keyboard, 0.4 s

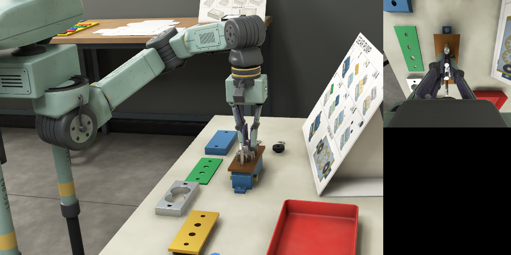R 99 458 1180, 0 100 0, 95 0 -31, 9. Base. Camera 1406, -2 34 94, 100 7 0

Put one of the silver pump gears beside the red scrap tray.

> r51 s1 x9
